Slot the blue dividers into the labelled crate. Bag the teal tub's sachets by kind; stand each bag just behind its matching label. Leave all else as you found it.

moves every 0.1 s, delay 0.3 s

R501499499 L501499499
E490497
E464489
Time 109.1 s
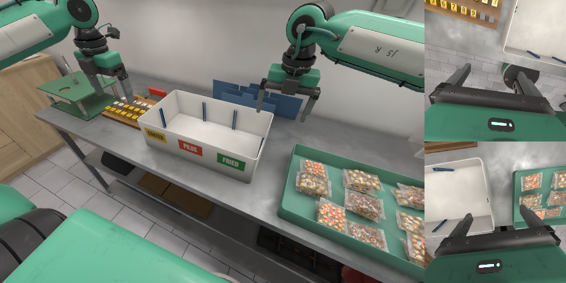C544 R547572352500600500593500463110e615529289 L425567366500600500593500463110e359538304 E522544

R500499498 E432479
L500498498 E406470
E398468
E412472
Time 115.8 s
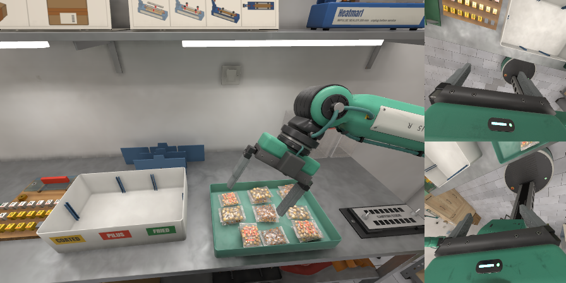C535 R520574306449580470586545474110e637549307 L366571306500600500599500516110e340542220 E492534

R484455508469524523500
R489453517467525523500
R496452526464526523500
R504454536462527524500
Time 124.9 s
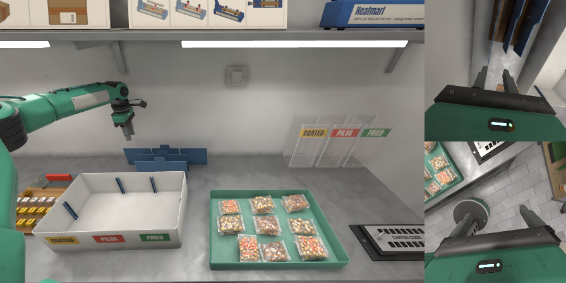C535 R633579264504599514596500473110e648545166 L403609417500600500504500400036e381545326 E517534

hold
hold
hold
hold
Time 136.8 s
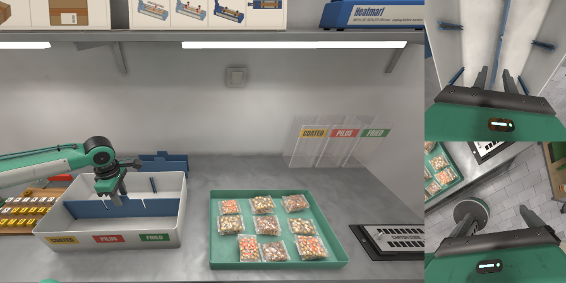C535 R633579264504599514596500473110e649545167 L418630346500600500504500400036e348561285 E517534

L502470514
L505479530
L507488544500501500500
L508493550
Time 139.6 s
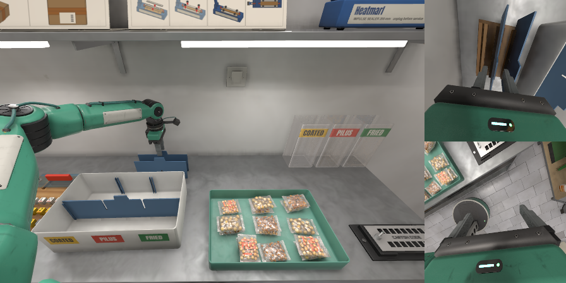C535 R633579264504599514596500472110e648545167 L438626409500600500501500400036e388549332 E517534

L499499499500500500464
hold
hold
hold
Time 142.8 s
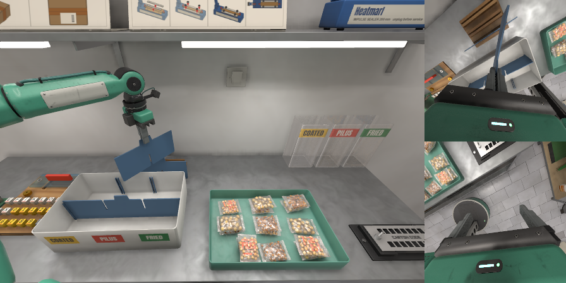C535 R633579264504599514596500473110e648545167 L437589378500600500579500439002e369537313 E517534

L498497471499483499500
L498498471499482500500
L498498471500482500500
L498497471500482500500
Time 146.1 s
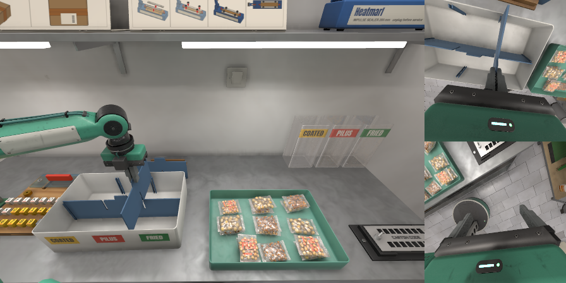C535 R633579264504599514596500473110e648545167 L435606347500600500600500504002e355548298 E517534

L500513499
L500527499
L499535499
L499535499
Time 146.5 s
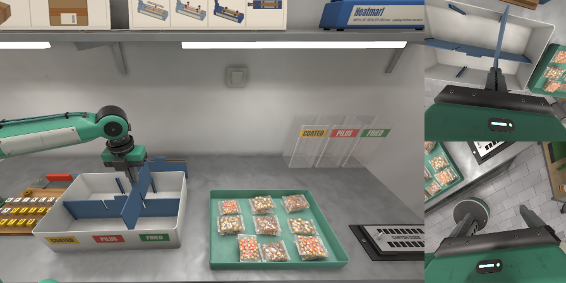C535 R633579264504599514596500472110e648545167 L435607347500600500600500504002e355549298 E517534

L499531498
L500526498e503509505
L500519499e502509504
L499512499e501507502
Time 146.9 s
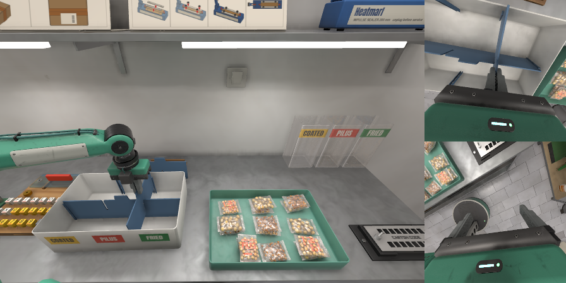C535 R633579264504599514596500473110e649545167 L435622347500600500600500504002e356551299 E517534

L499505499e499503500
L499501499500500500533
hold
hold
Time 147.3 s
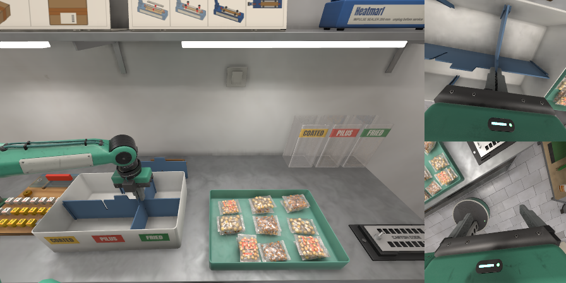C535 R633579264504599514596500473110e648545167 L435629347500600500600500504002e356554300 E517534

hold
hold
L500499499
hold
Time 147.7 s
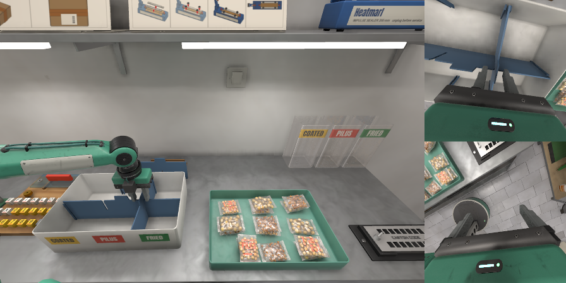C535 R633580264504599514596500472110e648545167 L435630347500600500600500504035e356555300 E517534

hold
L500486499
L500473500
L499469503500501500500
L498473506500504500500
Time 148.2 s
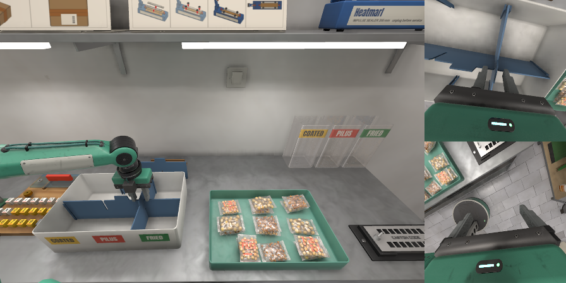C535 R633580264504599514596500472110e648545167 L435630347500600500600500504035e356555300 E517534

L497481510500509500500
L497489513500515500500
L497494516500517500500
L497496518500518500500
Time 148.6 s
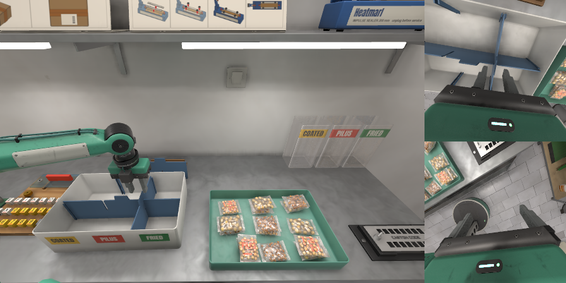C535 R633580264504599514596500472110e648545167 L435619348500600500600500501035e355554299 E517534

L497497519500518500500
L496497519500518500500e506494508
L496497518501517500500e507493508
L496497518501517500500
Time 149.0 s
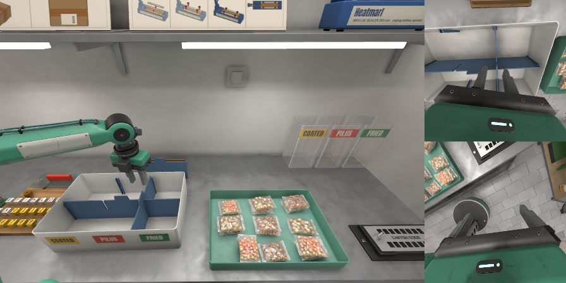C535 R633580264504599514596500473110e648545167 L434615355500600499597499478035e357553302 E517534

L497497518500518500500
L497497519500518500500
L496497519501518500500
L496498518501518500500
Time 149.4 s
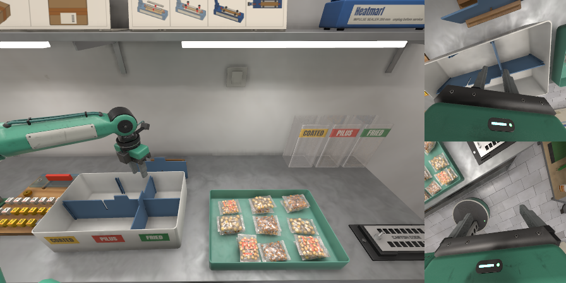C535 R633579264504599514596500473110e648545167 L432614363501600500588499453035e359550305 E517534

L496497518500518501500
L496497519500517501500
L497497519501517500500
L497498518501517500500
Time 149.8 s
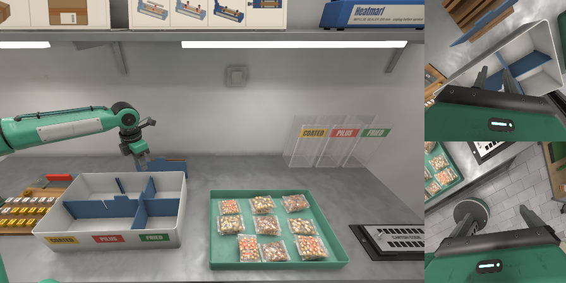C535 R633579264504599514596500472110e648545167 L431613372501600500572499431035e362549308 E517534

L496499518500518500500e509494509
L497499519500518500500
L497500519501518500500
L497501518501518500500
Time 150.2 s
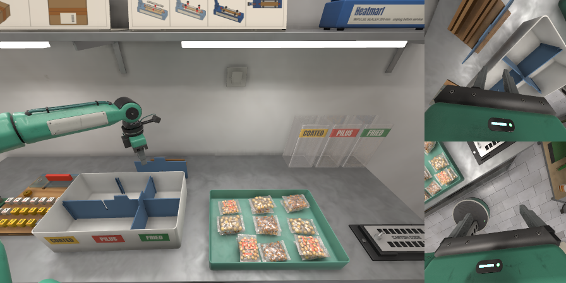C535 R633579264504599514596500473110e648545167 L429612380500600500552500415035e365548312 E517534

L496503517500517500500
L496503518500517500500
L496504517501517500500
L497504515501515500500
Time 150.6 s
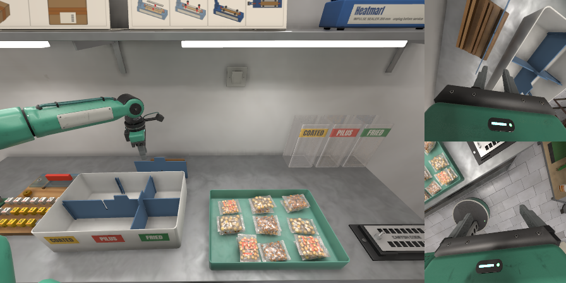C535 R633579264504599514596500473110e648545167 L428613388500600500528500404035e369547316 E517534

L499502508501509500500
hold
hold
L499499499
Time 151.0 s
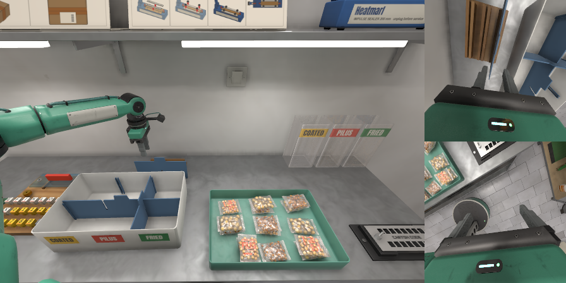C535 R633579264504599514596500473110e648545167 L427615396500600500503500400035e372548320 E517534

hold
hold
L516508499
L530517499e518499516
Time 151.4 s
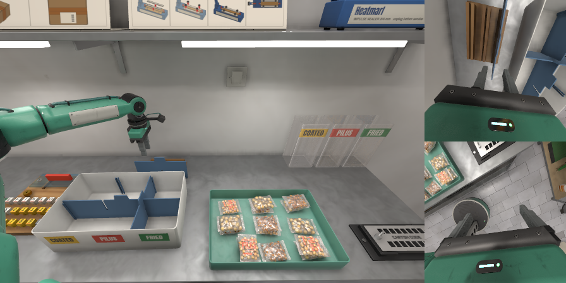C535 R633579264504599514596500472110e648545167 L427615397500600500501500400035e373548320 E517534

L529521499
L518519499
L509518498
L506516498
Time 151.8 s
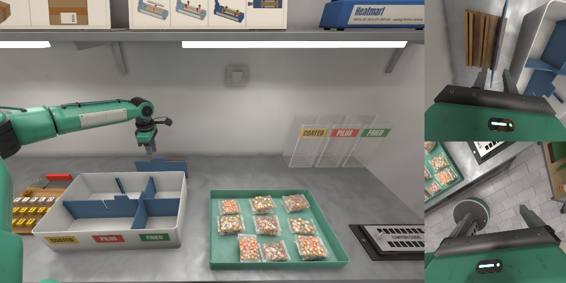C535 R633579264504599514596500472110e648545167 L435620397500600500501500400035e376548323 E517534

L503510499
hold
hold
L500499499500500500464
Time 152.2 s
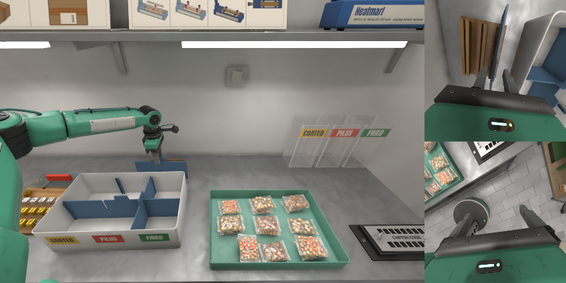C535 R633579264504599514596500472110e648545167 L439628397500600500501500400035e379550327 E517534

hold
L499499499
hold
hold
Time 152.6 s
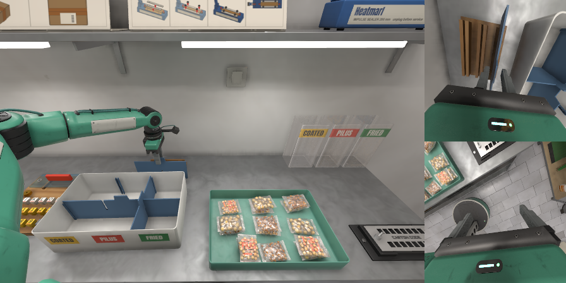C535 R633579264504599514596500473110e648545167 L439628397500600500501500400016e380551327 E517534

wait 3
L500487499
L500474499
L500464499
L500460499e501484498
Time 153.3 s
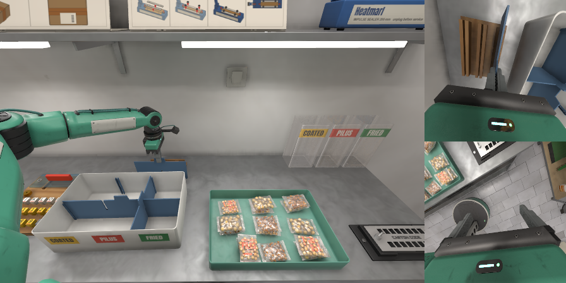C535 R633579264504599514596500473110e648545167 L439628397500600500501500400002e380551327 E517534

L500454499
L500450499500499500500
L499455499500493500500
L498464498500487500500
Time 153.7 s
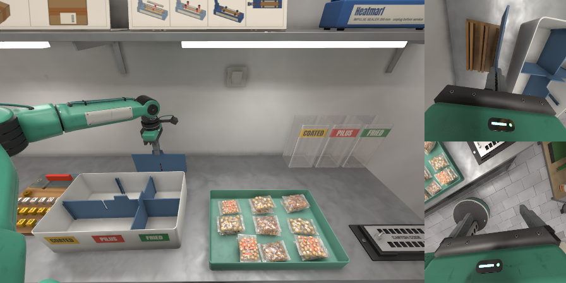C535 R633579264504599514596500472110e648545167 L439615397500600500501500400002e379546325 E517534

L496474494500484500500e499489496
L492481490500483500500e494493493
L487488483500482500500e487497488
L484494479500482499500e483501485
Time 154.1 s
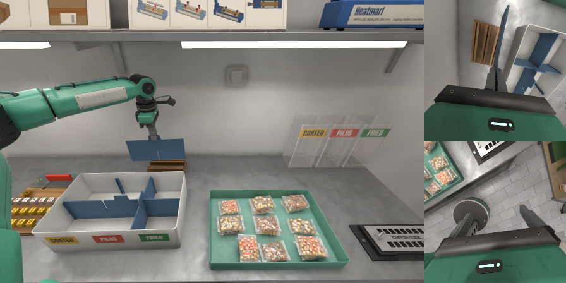C535 R633579264504599514596500472110e648545167 L439596396500600500511500401002e379541324 E517534

L482497477499482499500
L482497476499482500500
L482497476500482500500
L482497476500482500500
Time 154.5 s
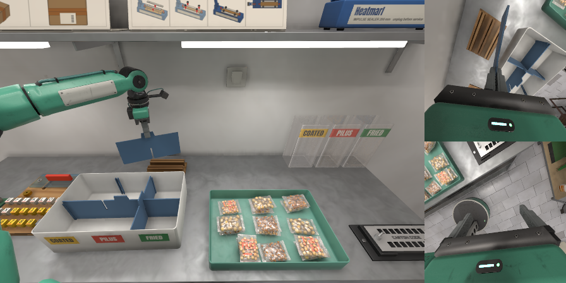C535 R633579264504599514596500473110e648545167 L434591390500600501536501407002e373539318 E517534

L482498476499482500500
L482497476500482500500
L482497477500482500500
L482497477500482500500e484508479
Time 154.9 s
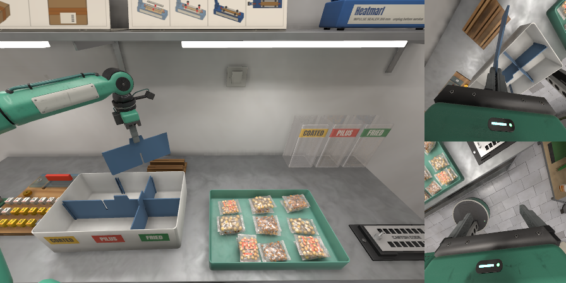C535 R633579264504599514596500473110e648545167 L427590380500600500560500420002e365542310 E517534

L482497476499482500500e485508479
L482498476499482500500
L482498476500482500500
L482497476500482500500
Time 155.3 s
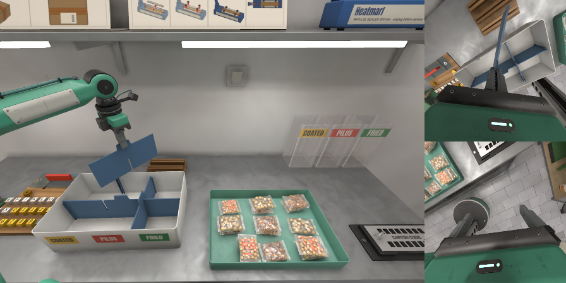C535 R633579264504599514596500473110e649545167 L419589371500600500579500439002e357546301 E517534

L482497476500482500500
L482498477499482500500
L482498477499482500500
L482497476500482500500
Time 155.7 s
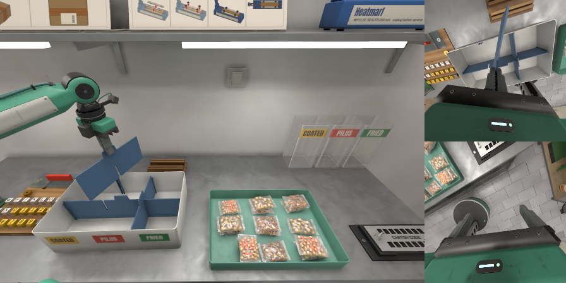C535 R633579264504599514596500473110e649545167 L412589361500600500593500463002e351553291 E517534

L483498477500483500500
L485502480500485500500
L491508487500490500500
L496513494
